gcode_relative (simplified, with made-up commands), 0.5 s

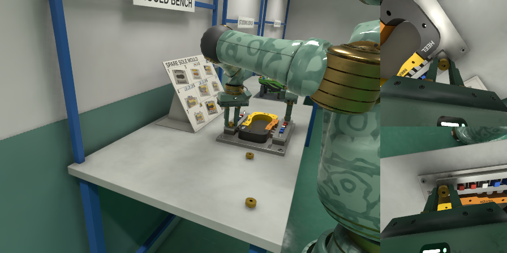R 413 -267 59, 0 0 -100, -43 90 0, 26. L 523 -22 59, 0 0 -100, 56 83 0, 26. Base. Camera -41 738 409, 67 -64 -37, -68 -73 3

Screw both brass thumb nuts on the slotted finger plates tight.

T1 G91 G1 X0.8 Y-0.4 Z0.0 A0.1 B-0.1 C17.7 S40.7
T2 G91 G1 X0.0 Y-0.1 Z1.0 A0.0 B0.0 C17.8 S40.7
